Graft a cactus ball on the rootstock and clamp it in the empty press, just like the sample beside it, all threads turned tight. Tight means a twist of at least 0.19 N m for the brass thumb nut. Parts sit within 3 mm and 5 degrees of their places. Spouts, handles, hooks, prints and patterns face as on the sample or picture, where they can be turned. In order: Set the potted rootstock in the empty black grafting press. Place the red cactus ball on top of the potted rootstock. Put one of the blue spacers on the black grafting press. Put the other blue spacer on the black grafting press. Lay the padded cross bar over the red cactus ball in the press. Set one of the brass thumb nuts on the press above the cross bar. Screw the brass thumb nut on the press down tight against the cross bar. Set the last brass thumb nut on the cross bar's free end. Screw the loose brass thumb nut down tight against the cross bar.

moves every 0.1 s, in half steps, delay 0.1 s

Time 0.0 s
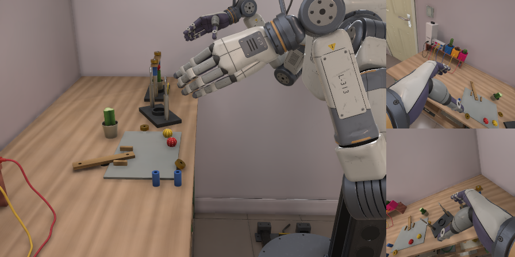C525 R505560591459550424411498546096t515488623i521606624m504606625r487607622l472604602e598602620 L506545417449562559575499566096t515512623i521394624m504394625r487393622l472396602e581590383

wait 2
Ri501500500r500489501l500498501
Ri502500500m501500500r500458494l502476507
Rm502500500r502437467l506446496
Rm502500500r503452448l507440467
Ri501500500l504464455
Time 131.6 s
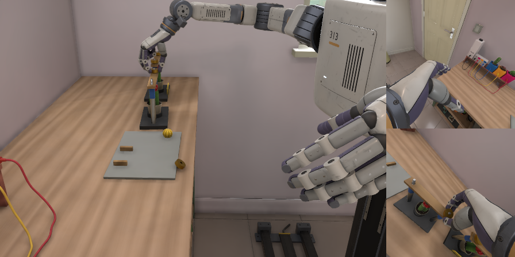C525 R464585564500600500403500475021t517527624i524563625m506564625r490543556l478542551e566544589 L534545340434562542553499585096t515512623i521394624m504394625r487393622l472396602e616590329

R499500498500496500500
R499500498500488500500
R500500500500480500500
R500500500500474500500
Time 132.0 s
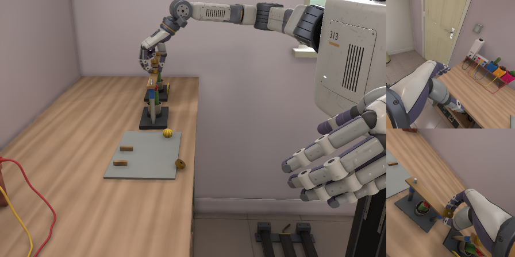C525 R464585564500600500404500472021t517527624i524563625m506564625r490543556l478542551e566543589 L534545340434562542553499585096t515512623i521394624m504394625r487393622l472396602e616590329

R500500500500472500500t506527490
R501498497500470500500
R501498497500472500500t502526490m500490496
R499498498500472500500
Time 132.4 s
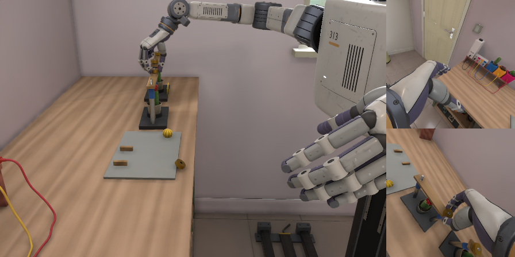C525 R464585564500600500411500454021t521527624i524564625m506563625r490543556l478542551e564543589 L534545340434562542553499585096t515512623i521394624m504394625r487393622l472396602e616590329

R500500500500472500500t499526491m500491496
R500500500500470500500t497521493i498487496m500493497
R502498499500472500500t495519494i498488496m500495498
R502498499500476500500t494521493i498487496m500494498
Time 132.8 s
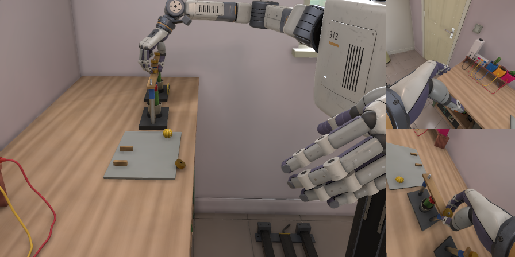C525 R464585564500600500422500438020t523528624i523564626m506562624r490543556l478542551e562541588 L534545340434562542553499585096t515512623i521394624m504394625r487393622l472396602e616590329

R500498500500484500500t494524492i499485495m500493497
Rt493527490i499484494m500491496
Rt492527490i498483494
Rt490527490
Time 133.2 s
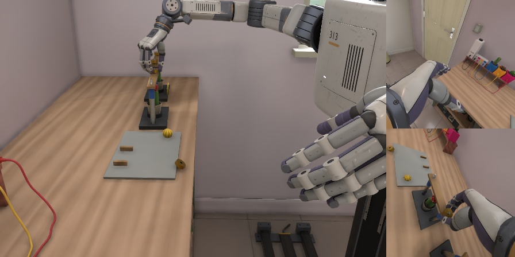C525 R464585564500600500429500430020t524528624i524564625m506561624r490543556l478542551e560540588 L534545340434562542553499585096t515512623i521394624m504394625r487393622l472396602e616590329

hold
Rt489527490
Rt488526490i499484495m500492497
hold
R501498502t487526490i499485495
Rt488524491
hold
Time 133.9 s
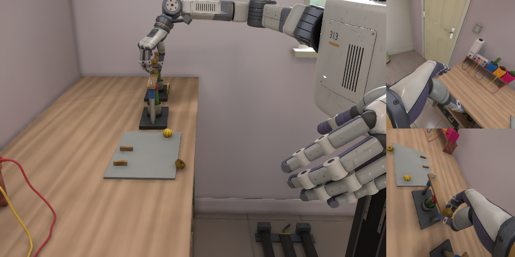C525 R464585564500600500429500430020t521528624i524565626m505562625r490543556l478542551e560540588 L534545340434562542553499585096t515512623i521394624m504394625r487393622l472396602e616590329

Rt488522492i498486496m501493497
hold
R502500499500502500500t488521492
R502500499500514500500m501493497
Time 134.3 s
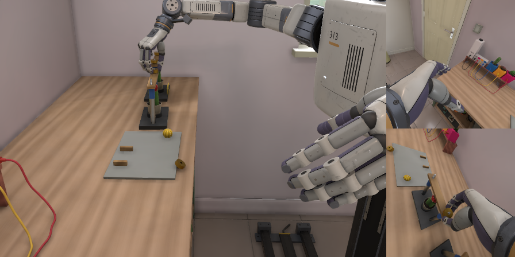C525 R464585564500600500429500430021t520528624i524565626m506563625r490543556l478542551e560540588 L534545340434562542553499585096t515512623i521394624m504394625r487393622l472396602e616590329

R502502499500528500500
R502502499500536500500
R502502499500538500500t489524491i498486495m500492496
R502502499500538500500
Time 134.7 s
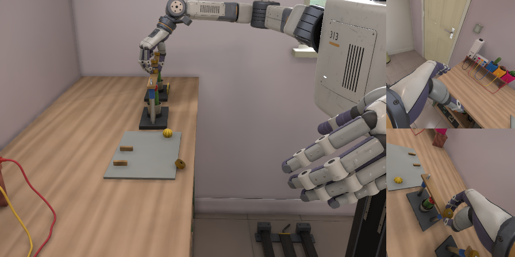C525 R464585564500600500416500445022t515527624i524564626m507564625r490543556l478542551e563542589 L534545340434562542553499585096t515512623i521394624m504394625r487393622l472396602e616590329

R502502499500536500500t493525491m500489496e517514501
R500502500500536500500t496527490i497486495m500487495
R500502500500538500500t498528490
R500502500502538499500
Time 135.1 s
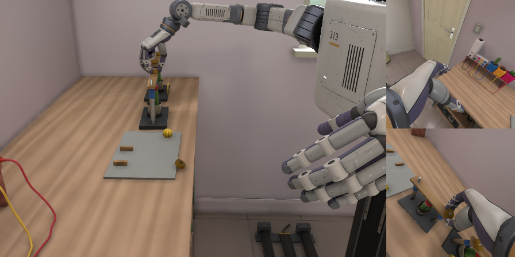C525 R464585563499600500405499469021t511528624i524562625m507565625r490543556l478542551e566544589 L534545340434562542553499585096t515512623i521394624m504394625r487393622l472396602e616590329

R500502500502538499500t500528490
R500502500499538498500t502527491
R500502500499538498500t504526491i498489496
R501500502500538500500t507525491
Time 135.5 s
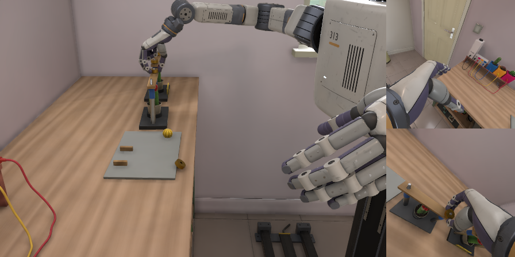C525 R464585563500600500400500494020t506529623i524561625m508566625r490543556l478542551e567544590 L534545340434562542553499585096t515512623i521394624m504394625r487393622l472396602e616590329

R501500502502538499500
R501500502500538500500t511524493
R498500501499534498500
R498500501500522500500t515524493i497492497m497485494
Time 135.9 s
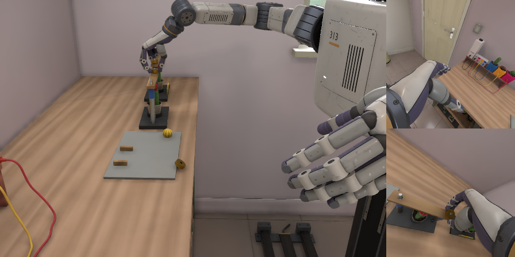C525 R464585563499600500402499520018t503529623i524559624m509566625r490543556l478542551e566543589 L534545340434562542553499585096t515512623i521394624m504394625r487393622l472396602e616590329

Rt516523494i498493498
Rt518523494i498494498m498486495
Rt519523494
R500500500t520522494i498495498
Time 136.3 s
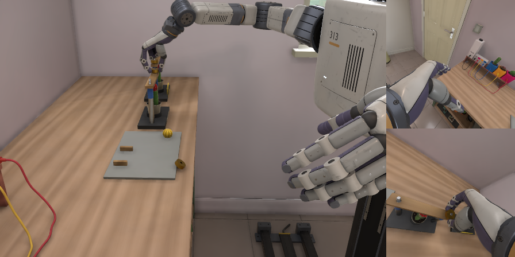C525 R464585563499600500403499525019t504528623i524559624m508566625r490543556l478542551e565543589 L534545340434562542553499585096t515512623i521394624m504394625r487393622l472396602e616590329

Rt520521494m498487495
Rt521521494
R499502498499502498500
Rt520522493
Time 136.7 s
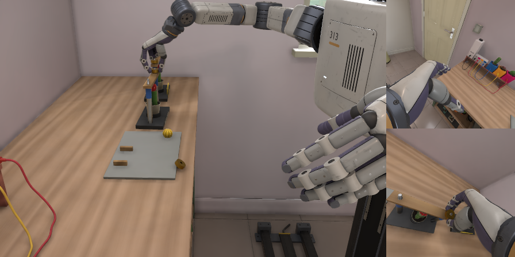C525 R464585563499600500403499525020t506528623i524560624m507566625r490543556l478542551e565543589 L534545340434562542553499585096t515512623i521394624m504394625r487393622l472396602e616590329

R499502498
Rt519523493i498493498
Rt520524492i498492497m498486495
hold
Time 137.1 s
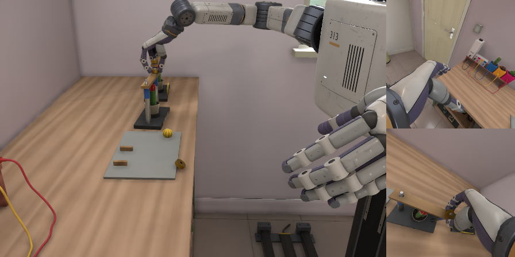C525 R464585563500600500403500525020t507528624i524560625m507566625r490543556l478542551e565542589 L534545340434562542553499585096t515512623i521394624m504394625r487393622l472396602e616590329

hold
hold
R500502500500494500500t515523493m500488495
R498500501500486500500t508510498i499496499m500495498
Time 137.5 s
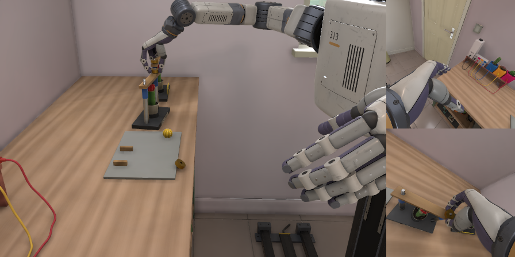C525 R464585563500600500403500525020t509527624i524560625m506565625r490543556l478542551e565542589 L534545340434562542553499585096t515512623i521394624m504394625r487393622l472396602e616590329

R498498501500482500500t499500500i500501500m500501500
R498498501500484500500t499498500i500502500m499503500
R498498501500490500500t500496500i500504500m500505500
Rt504493500i500511500m500508500r500499502l500499501
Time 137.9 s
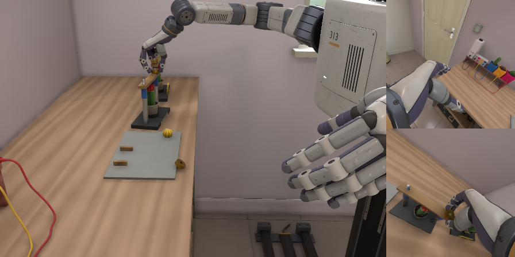C525 R464585563500600500401500513025t507524624i524562625m506567625r490543556l478542551e566543589 L534545340434562542553499585096t515512623i521394624m504394625r487393622l472396602e616590329

Rt506494500i500511500m500505500r500498506l501498505
Rt505498500r500500505l500499504
Rt503501500r500499503l500500504
R503500501t502506500i500499501m501499500r500499505l501499505
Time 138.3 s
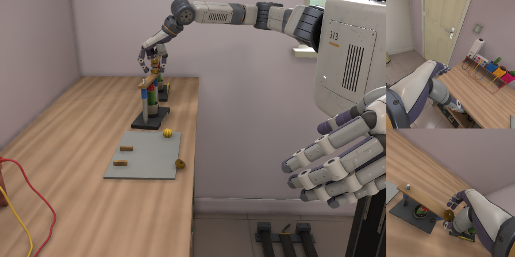C525 R464585563500600500401500513039t513519624i524573625m506573625r490542561l478540555e566543589 L534545340434562542553499585096t515512623i521394624m504394625r487393622l472396602e616590329

R505500504t502511499i499495500m500496499r500499503l501499503
R504500507500496500500t501503500i500499500m500498500r500500503l501499503
R503500505500492500500t500497500m500500501r500500502
R499500503500474500500m500501500l500500501
